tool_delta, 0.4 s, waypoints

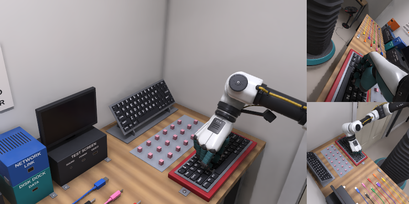R 186 528 590, 0 100 0, -70 0 -72, 5, tips 18 32 107, 18 59 109, 7 44 66, -10 42 59, -22 41 54. Base. Camera 1360, 3 49 87, 100 -5 0

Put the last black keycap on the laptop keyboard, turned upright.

R504504508499501492495t500503498i501495498m500500500r500500501l501500502 B500500500
